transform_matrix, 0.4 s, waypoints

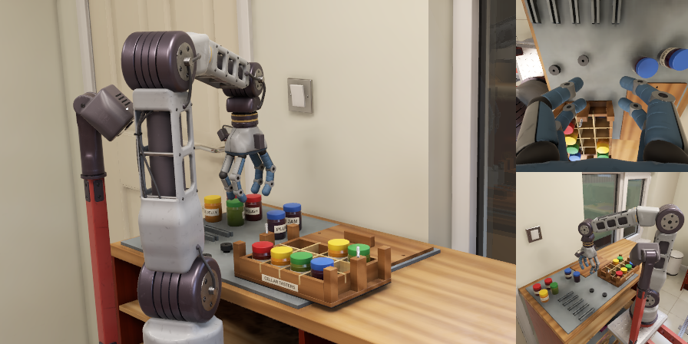R 616 188 145, 0 -1 -100, 99 13 0, 52, tips 19 -34 147, 18 34 147, -18 34 146, -18 -34 147. Base. Camera -418 -1314 601, 56 80 -22, 81 -58 -5
matrix: -0.133 0.991 0.002 0.616 0.991 0.133 -0.008 0.188 -0.009 0.001 -1.000 0.145; gripper: 0.052; thumb: 0.019 -0.034 0.147; index: 0.018 0.034 0.147; middle: -0.018 0.034 0.146; ring: -0.018 -0.034 0.147
base: 0.000 0.000 0.000

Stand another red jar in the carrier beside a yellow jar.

matrix: -0.133 0.991 0.005 0.684 0.991 0.133 0.000 0.318 -0.001 0.005 -1.000 0.132; gripper: 0.053; thumb: 0.019 -0.035 0.147; middle: -0.018 0.035 0.146; ring: -0.018 -0.035 0.147
